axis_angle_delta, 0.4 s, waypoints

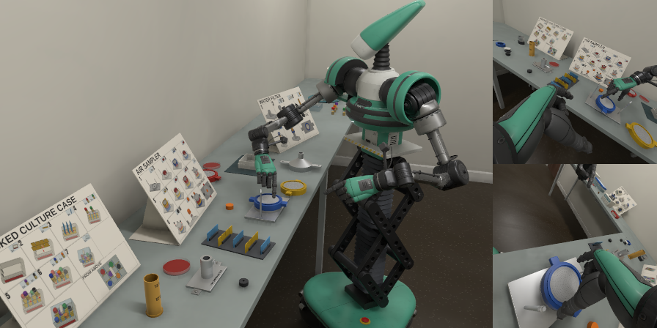R 500 -2 85, 3 1 -100, 15 99 1, 72, tips 16 -12 123, 15 105 123, 6 43 74, -10 40 69, -21 39 60. L 378 290 181, 0 -82 -57, -100 0 0, 68, tips 15 9 124, 15 -103 124, 6 -44 74, -10 -40 66, -21 -39 60. Base. Camera 1244 1450 828, -38 -85 -36, -91 41 -1

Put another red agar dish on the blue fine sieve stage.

right position: 1.1 -12.5 0.1; rotation: 0.23 0.15 -0.96 24.1; gripper: 7.2; thumb: 0.0 0.0 -0.1; index: 0.0 0.0 0.0; middle: 0.0 0.0 0.0; ring: 0.0 0.0 -0.3; little: 0.1 0.0 0.0
left position: 0.0 0.0 0.0; gripper: 6.8; thumb: -0.1 0.0 0.0; index: 0.0 -0.1 0.0; middle: 0.0 0.0 0.0; ring: 0.0 0.0 0.0; little: 0.0 0.0 0.0
base: 0.0 0.0 0.0
